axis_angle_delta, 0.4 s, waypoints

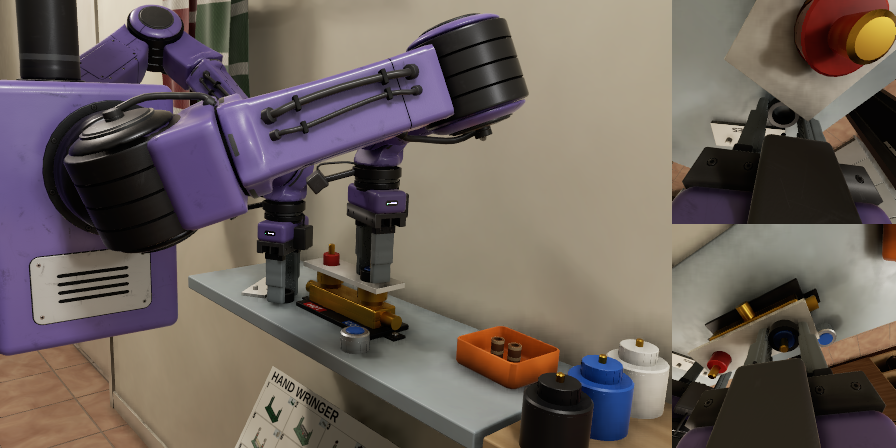R 463 -55 88, 0 0 -100, -19 -98 0, 36. L 411 118 15, 0 0 -100, -83 -56 0, 39. Base. Camera -95 -771 347, 55 81 -21, 83 -56 3

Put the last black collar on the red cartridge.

right position: 0.0 0.0 0.0; rotation: -0.46 0.88 0.15 0.1; gripper: 5.6
left position: 0.0 0.0 0.0; gripper: 2.7
base: 0.0 0.0 0.0
